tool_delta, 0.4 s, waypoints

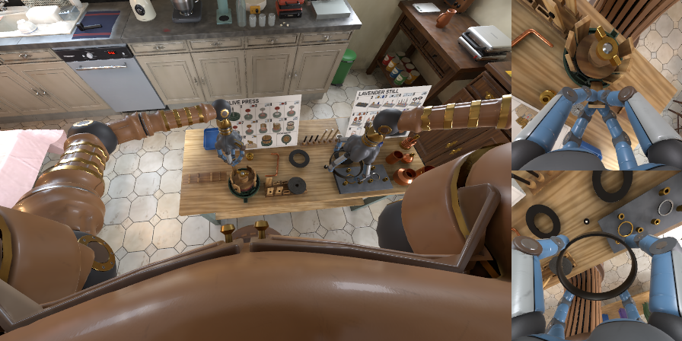R 416 720 371, 0 100 0, 37 0 -93, 140, tips 0 -79 179, 79 0 179, 0 80 179, -80 0 179. L -117 802 422, 8 94 -34, -2 -34 -94, 6, tips 0 13 177, 11 2 176, -3 -13 176, -14 -2 176. Base. Camera 1741, 0 91 42, 100 0 0

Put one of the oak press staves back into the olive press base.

R500500499500500500485t499518499i466503496m498463496r538503495 L502500507500500500494t497474480i470481476m513535471r532521474 B500500500
